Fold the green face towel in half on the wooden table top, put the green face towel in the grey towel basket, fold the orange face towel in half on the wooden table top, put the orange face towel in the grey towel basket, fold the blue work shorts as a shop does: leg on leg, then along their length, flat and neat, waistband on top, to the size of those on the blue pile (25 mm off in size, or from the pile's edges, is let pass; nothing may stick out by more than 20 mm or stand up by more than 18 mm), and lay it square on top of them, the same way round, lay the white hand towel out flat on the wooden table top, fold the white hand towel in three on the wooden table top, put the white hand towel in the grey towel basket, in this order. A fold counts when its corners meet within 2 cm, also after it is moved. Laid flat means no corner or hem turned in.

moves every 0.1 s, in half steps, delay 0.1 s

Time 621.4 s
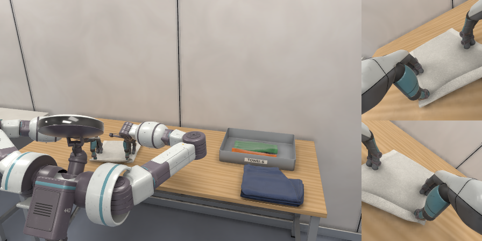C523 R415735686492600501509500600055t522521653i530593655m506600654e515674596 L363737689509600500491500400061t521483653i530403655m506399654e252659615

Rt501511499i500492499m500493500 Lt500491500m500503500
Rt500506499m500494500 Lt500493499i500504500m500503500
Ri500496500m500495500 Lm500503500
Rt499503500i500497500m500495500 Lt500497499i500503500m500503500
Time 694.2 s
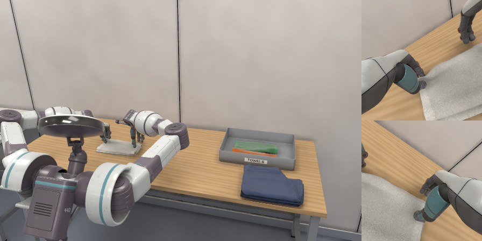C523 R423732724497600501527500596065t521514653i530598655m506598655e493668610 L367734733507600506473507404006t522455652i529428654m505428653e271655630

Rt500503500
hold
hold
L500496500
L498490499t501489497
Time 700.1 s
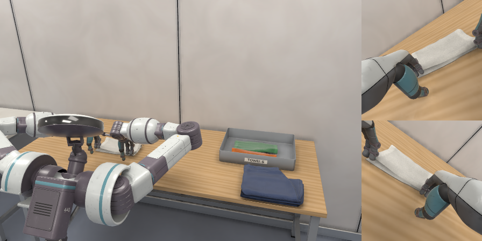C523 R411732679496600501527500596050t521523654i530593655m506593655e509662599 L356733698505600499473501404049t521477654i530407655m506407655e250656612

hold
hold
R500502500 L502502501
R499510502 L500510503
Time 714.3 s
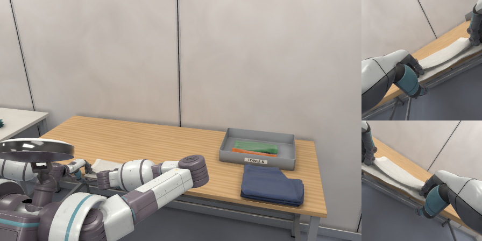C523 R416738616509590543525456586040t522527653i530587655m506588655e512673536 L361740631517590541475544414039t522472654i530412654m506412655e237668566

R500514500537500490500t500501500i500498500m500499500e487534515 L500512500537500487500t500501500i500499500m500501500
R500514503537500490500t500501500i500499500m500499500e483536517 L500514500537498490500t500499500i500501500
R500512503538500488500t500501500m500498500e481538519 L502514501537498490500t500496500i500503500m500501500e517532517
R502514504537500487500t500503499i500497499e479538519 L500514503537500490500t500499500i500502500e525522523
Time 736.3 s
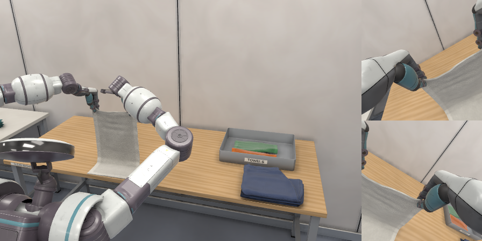C523 R429651659502598521527479594000t522546654i529564655m506563654e497645544 L373654674511598518473521406000t522453654i531436655m506439654e271608566

hold
hold
hold
hold
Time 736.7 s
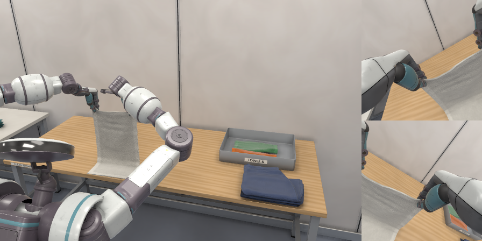C523 R429651659502598521527479594000t522546654i529564655m506563654e497645544 L373654674511598518473521406000t522453654i531436655m506439654e271608566

hold
R502504507499498502500 L501504506
R504510515497498500500 L503510512500498500500
R505516524497498500500 L505518516497498500500e510516517
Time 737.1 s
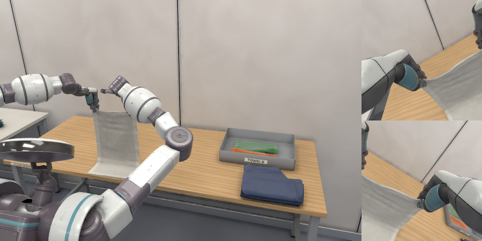C523 R429651659502598521527479594000t522546654i529564655m506563654e497645545 L373654674511598519473521406000t522453654i531436655m506439654e271608566

R506520526497498500500 L504522518497496500500e506524522
R508524523497498500500 L503522517497496500500e505524521
R505522516497496500500 L502520511497496500500e504520518
R502522507 L502520504497498500500
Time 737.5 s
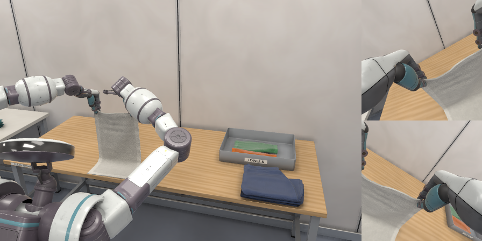C523 R430655664502598519525481595000t522546654i529564655m506563654e495647547 L374657677510598517475519405000t522453654i531436655m506439654e273612570

R501520498499498502500 L501522498497498500500
R499520492496500502500 L497522490497500500500
R497520483 L495522484496500502500
R494522478497500500500e510500493 L494520478
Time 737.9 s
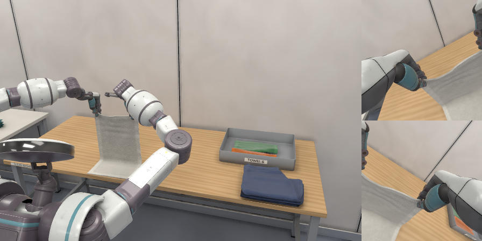C523 R431660665501598517524483596000t522546654i529564655m506563654e496650547 L374662678509598515476517404000t522453654i531436655m506439654e272614571

R493522475497500500500 L495520476497500500500
R493520475496500502500 L495520476497500500500
R495520476496500502500 L494520478496500502500
R495522479 L495522479496500502500
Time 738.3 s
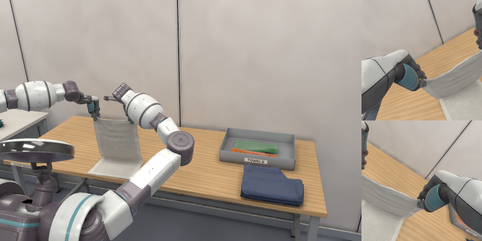C523 R429665659500599515524486596000t522546654i529564655m506563654e498651545 L373667673509599513476515404000t522453654i531436655m506439654e270615570

R497522480497500500500 L495522479
R494520481496500499500 L495522479497500500500
R493520480 L494520481497500500500
R494520478497500500500 L494520481497500500500
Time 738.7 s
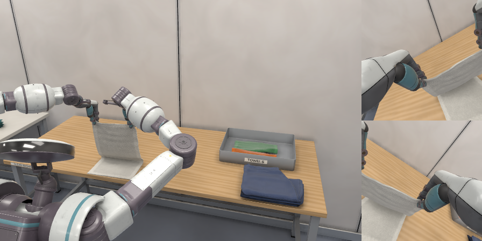C523 R428669655500599513524488596000t522546654i529564655m506563654e501653544 L372671668508599511476513404000t522453654i531436655m506439654e267615569

R497522480496500502500 L494522481497500500500
R497520480 L495522479496500502500
R495520479497500500500 L495520479
R494520478497500500500 L495520479497500500500
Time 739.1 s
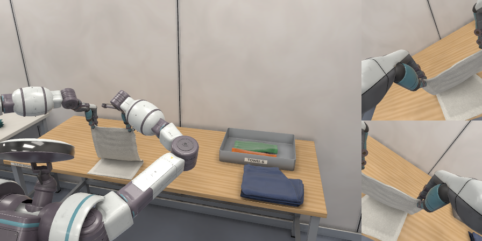C523 R427673651499599511524489596000t522546654i529564655m506563654e503655543 L371675665508599510476511404000t522453654i531436655m506439654e265616568

R495522479496500502500e508502493 L494520478496500499500
R494522481 L493522480e487508498
R495518479497500500500 L494520481497500500500e488512499
R497524480 L494524481
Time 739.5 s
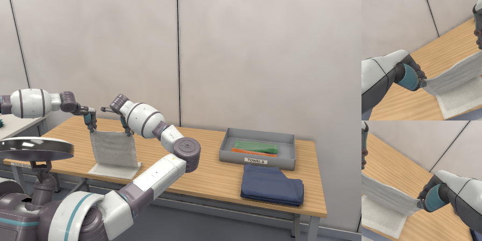C523 R426677647498600510524491597000t522546654i529564655m506563654e505656541 L370679660508599508476509403000t522453654i531436655m506439654e262616567

R498512486497500500500 L498512486497500500500
R497512488 L497512488
R497508490 L499508492
R498504496 L499504494
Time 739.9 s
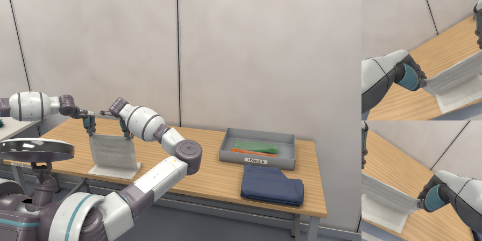C523 R425681643498600508524493597000t522546654i529564655m506563654e506659540 L369683656507600506476507403000t522453654i531436655m506439654e261618567

hold
L500500500
hold
hold
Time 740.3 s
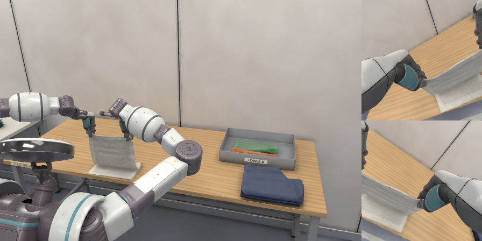C523 R425682642498600508524493597000t522546654i529564655m506563654e506659540 L369684656507600506476507403000t522453654i531436655m506439654e260618566

hold
hold
hold
hold
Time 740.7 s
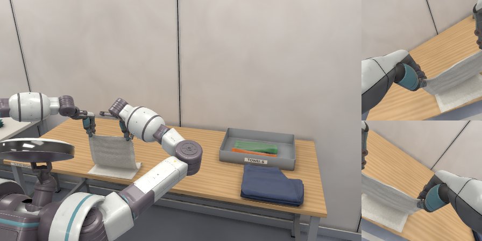C523 R425682642498600508524493597000t522546654i529564655m506563654e506659540 L369684656507600506476507403000t522453654i531436655m506439654e260618566

hold
hold
hold
hold
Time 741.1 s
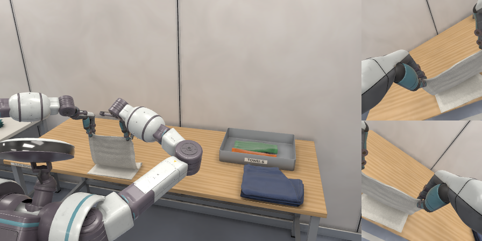C523 R425682642498600508524493597000t522546654i529564655m506563654e506659540 L369684656507600506476507403000t522453654i531436655m506439654e260618566

hold
hold
R500496503 L500496503
R501490506 L501490506
R501482508e498488499 L501482508
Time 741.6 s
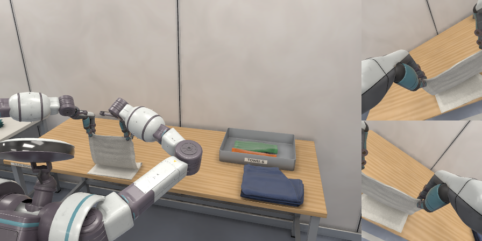C523 R425681643498600508524493597000t522546654i529564655m506563654e506659540 L369684656507600506476507403000t522453654i531436655m506439654e260618566

R503478510e494480501 L503478510502500501500
R502476511503500500500e493484502 L505476511
R503476512 L503476512503500500500
R505476514 L504476515
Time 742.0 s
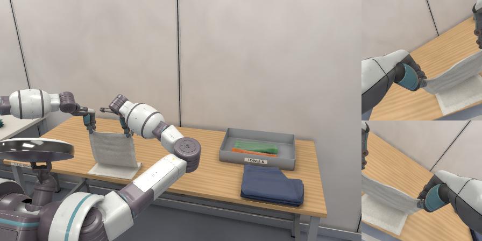C523 R425677645498600509524492597000t522546654i529564655m506563654e505656541 L369679658507600507476508403000t522453654i531436655m506439654e262617567

R505476514 L504478515
R504474518503500500500 L505474516
R506474519 L504472518503500500500
R504476518503500500500 L504472518
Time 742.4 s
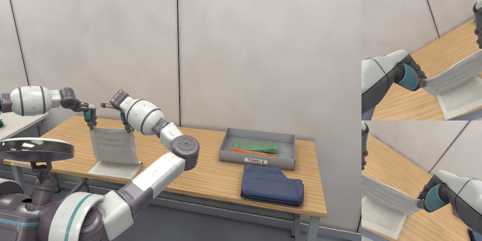C523 R427671648498600510524491597000t522546654i529564655m506563654e503654542 L370674662507599507476509403000t522453654i531436655m506439654e264615567

R502478514 L502478514
L502488507
R500498500 L500500500
R500510490 L497512490
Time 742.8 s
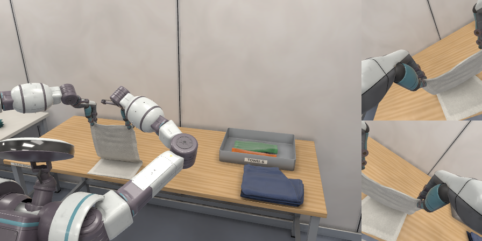C523 R427668651499599510524490597000t522546654i529564655m506563654e501653543 L371670664507599508476510403000t522453654i531436655m506439654e266614567

R497518480498500499500 L494518481
R494522478 L494520478497500500500e485512497
R493522480497500500500e511506491 L495520479
R496522482e513504489 L494522481497500500500
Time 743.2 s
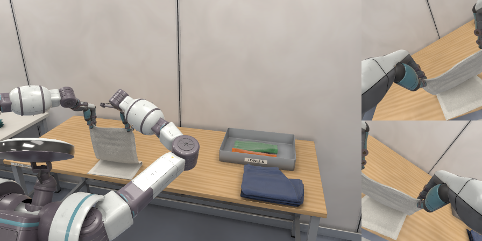C523 R426672647499600510524491597000t522546654i529564655m506563654e503654542 L370674660507599508476509403000t522453654i531436655m506439654e263615566

R496518482497500500500 L496520482
R495518479497500500500 L496520482497500500500
R494516481 L496518482
R496520482497500500500 L495520479497500500500
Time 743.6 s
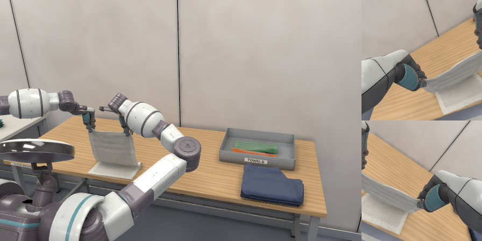C523 R425675644499600508524492597000t522546654i529564655m506563654e505655541 L369678657507600507476508403000t522453654i531436655m506439654e261617566

R496520482 L496520482
R496520482497500500500 L496520482497500500500
R496518482497500500500 L495518484
R496516482 L495518484
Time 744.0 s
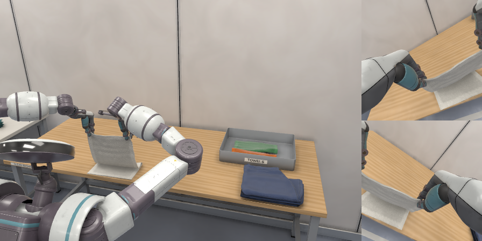C523 R424680639498600507524494597000t522546654i529564655m506563654e507657539 L368682653507600505476507403000t522453654i531436655m506439654e259618565

R496514485499500502500 L496516485499500502500
R498512489 L497512488
R500508493497500500500 L499508492
R500504497
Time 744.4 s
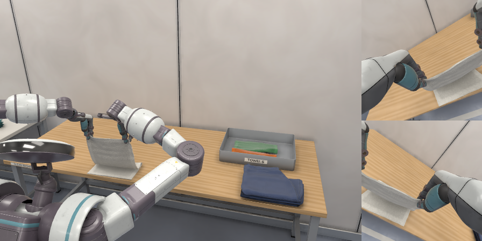C523 R424683636498600506524494597000t522546654i529564655m506563654e508659539 L367685650506600505476506403000t522453654i531436655m506439654e257619564

hold
hold
hold
hold
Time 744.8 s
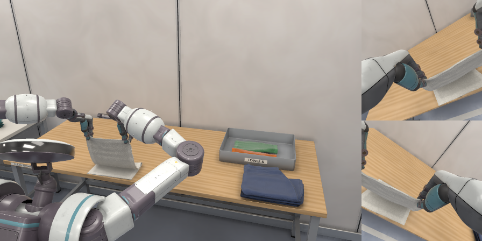C523 R423683636498600505524495597000t522546654i529564655m506563654e508659539 L367685650506600504476506403000t522453654i531436655m506439654e257619564

hold
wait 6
R499504494503500500500 L498504496
R499510492e509502491 L499510492501500498500
R498516486506500499500e511500488 L498516486504500498500
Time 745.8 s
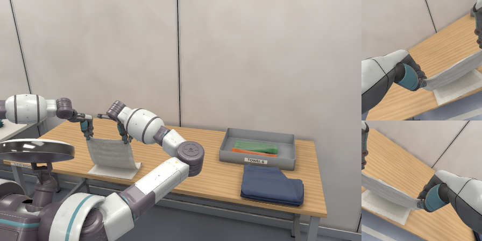C523 R423684636498600506524494597000t522546654i529564655m506563654e508659538 L367686649506600505476506403000t522453654i531436655m506439654e257619564

R494518481506498499500e510504490 L496518482506500499500
R494524478506500499500 L493524480506500499500
R494522481506500499500 L494520481506500499500
R495522479506500499500 L494522481506500499500
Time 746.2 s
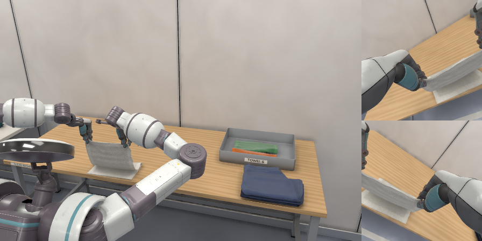C523 R422688632499599510524490597000t522546654i529564655m506563654e510661536 L366690646507599509476510403000t522453654i531436655m506439654e254620563

R495520479504500498500 L495520479506500499500
R494520478504500498500 L495520476506500499500
R494520478506500499500 L494520478507500498500
R495520479506500499500 L495520479
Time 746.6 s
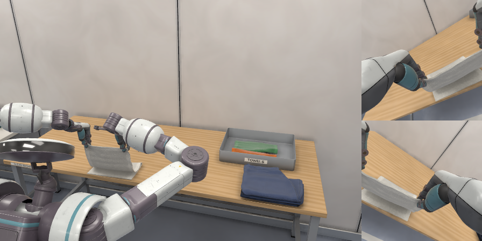C523 R421692628500599514524486596000t522546654i529564655m506563654e513663535 L365694641508599513476515404000t522453654i531436655m506439654e251622561

R495518479506500499500 L495520479504500498500
R494518478507500498500 L495520479506500499500
R494520478507500498500e510502490 L494520478507500498500
R494520478507500498500e510502490 L494518478507500498500
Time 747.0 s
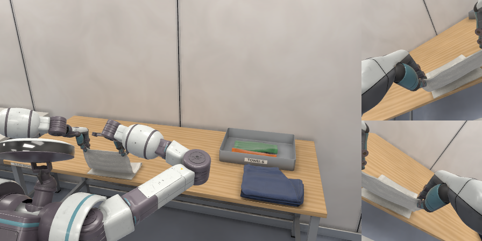C523 R420696624501598519524481595000t522546654i529564655m506563654e515666533 L364698637509598517476519405000t522453654i531436655m506439654e248625560

R495518476507500498500e509510491 L492518477507500498500
R495516476507500498500e508512493 L495520476508500499500
R495518476506500499500e509508491 L495520476507500500500
R495518476506500499500e509508491 L494518478506500499500
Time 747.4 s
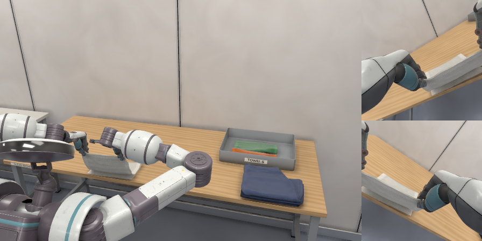C523 R419700619502597524523476594000t522546654i529564655m506563654e516667531 L363702633511597523477525406000t522453654i531437655m506439654e244629559

R495518476507500498500 L494516478507500498500
R494516478507500498500 L494516478507500498500
R494514481506500499500 L494514481506500499500
R497510488503500500500 L496510485503500500500
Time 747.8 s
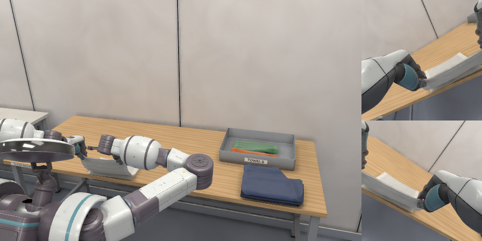C523 R418703615503596529523471593000t522546654i529564655m506563654e518669530 L362705628512595527477530407000t522453654i531437655m506439654e241632558

R497508490501500498500 L498508489
R499504494501500498500
hold
hold
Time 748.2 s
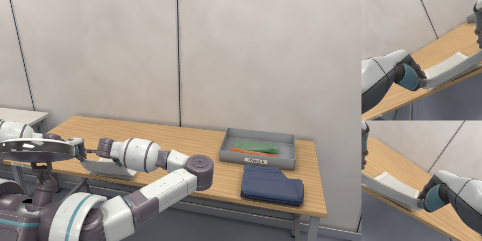C523 R418704613504595531523469592000t522546654i529564655m506563654e518670529 L362707626513595528477530408000t522453654i531437655m506439654e240634558

hold
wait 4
R500498497502500501500 L500500497503500500500
R499498494503500500500 L498498493506500499500
R497498490506500499500 L497496490506500499500
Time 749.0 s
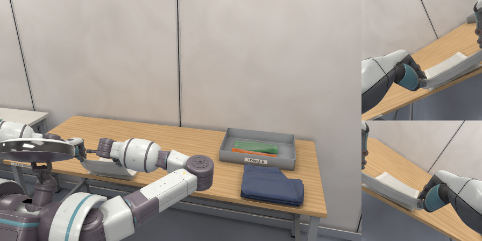C523 R418704613504595531523469592000t522546654i529564655m506563654e518671529 L362707626513595529477532408000t522453654i531437655m506439654e240634558

R497496488507500498500 L497496488507500498500
R498496489507500498500 L497496488507500498500
R497496490506500499500 L497498490506500499500
R498498493 L498498493503500500500
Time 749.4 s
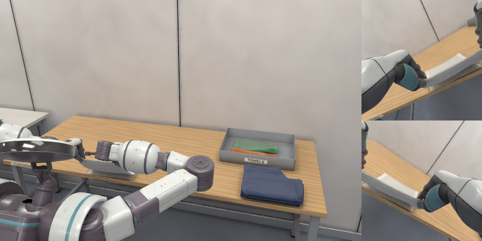C523 R417703611505593535522464591000t522546654i529564655m506563654e518671529 L361706624514593534477536410000t522453654i531437655m506439654e238636557

R499498494503500500500 L499500494503500500500
hold
hold
hold
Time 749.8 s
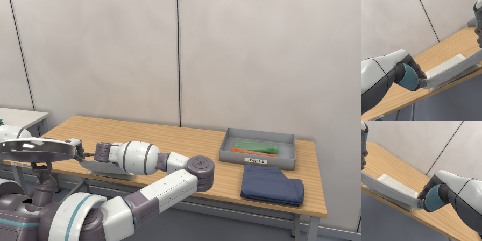C523 R417703610505593537522463590000t522546654i529564655m506563654e518671529 L361706623514593535477538410000t522453654i531437655m506439654e237636556

hold
hold
R500500500
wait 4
R500500497
R499500494
R498500493 L498500499
R499500494
